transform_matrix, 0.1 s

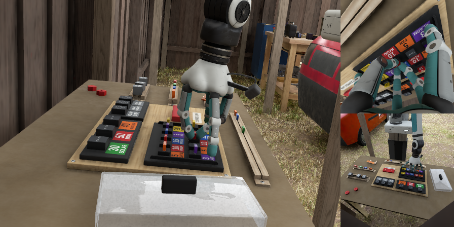R 517 247 906, 14 -1 -99, 99 -4 14, 3, tips 0 -8 145, 90 -29 145, 6 8 147, -6 8 146, -100 -32 140. Base. Camera 592 1028 1153, -3 -96 -26, -100 0 8
matrix: 0.039 0.989 0.140 0.517 0.999 -0.038 -0.008 0.247 -0.002 0.140 -0.990 0.906; gripper: 0.003; thumb: 0.000 -0.008 0.145; index: 0.090 -0.029 0.145; middle: 0.006 0.008 0.147; ring: -0.006 0.008 0.146; little: -0.100 -0.032 0.140
base: 0.000 0.000 0.000

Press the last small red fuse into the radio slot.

matrix: 0.038 0.990 0.139 0.517 0.999 -0.037 -0.009 0.247 -0.004 0.139 -0.990 0.905; thumb: 0.000 -0.009 0.144; middle: 0.005 0.008 0.146; ring: -0.006 0.009 0.146; little: -0.100 -0.032 0.141
